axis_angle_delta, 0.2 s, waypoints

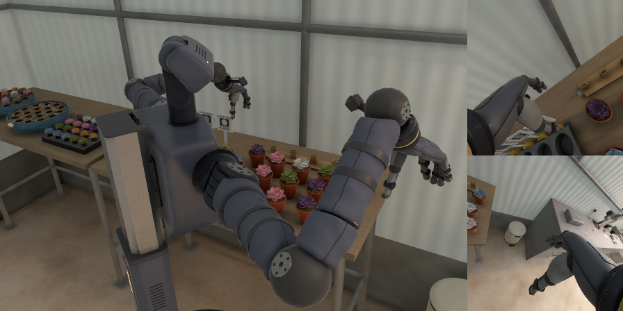R 364 -450 389, 0 0 -100, 100 0 0, 96, tips 15 -12 123, 21 106 124, 4 106 125, -13 107 122, -28 104 102. L 421 431 220, 5 3 -100, -87 -49 -6, 83, tips 15 2 124, 24 -96 125, 6 -96 125, -10 -40 66, -21 -39 59. Base. Camera -246 -939 875, 36 79 -49, 89 -44 -6

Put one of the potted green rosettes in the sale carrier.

right position: 0.0 0.0 0.0; thumb: 0.0 0.0 0.0
left position: 3.1 -4.4 0.0; rotation: 0.29 0.10 -0.95 5.2; gripper: 8.3; thumb: 0.0 0.0 0.0; index: 0.0 0.0 0.0; middle: 0.0 0.0 0.0; ring: 0.0 0.0 0.0; little: 0.1 0.0 0.0
base: 0.0 0.0 0.0
